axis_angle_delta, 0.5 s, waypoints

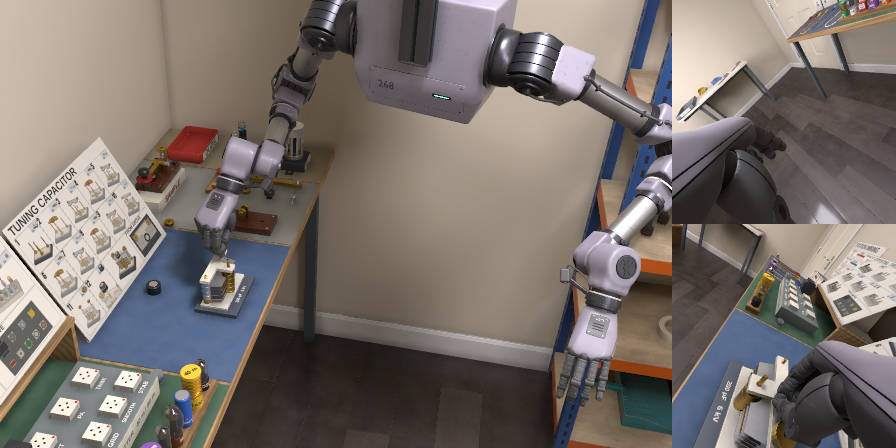R 286 -358 107, 1 1 -100, 100 -6 1, 0, tips 16 51 117, 21 56 124, 5 48 120, -12 43 56, -28 40 50. L 330 449 127, 0 0 -100, -100 0 0, 96, tips 15 12 123, 26 -105 124, 5 -106 125, -16 -106 122, -40 -102 103. Base. Camera 1492 469 1158, -76 -34 -56, -43 90 4

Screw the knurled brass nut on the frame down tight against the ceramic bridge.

right position: -0.4 0.0 1.9; rotation: 0.11 0.99 0.10 0.5; gripper: 0.7; thumb: -0.1 -1.7 0.6; index: 0.1 0.7 0.2; middle: 0.0 1.2 0.5; ring: 0.0 -0.3 0.8; little: 0.1 -0.2 0.8
left position: -0.1 0.0 0.0; rotation: -0.03 1.00 0.04 0.1
base: 0.0 0.0 0.0
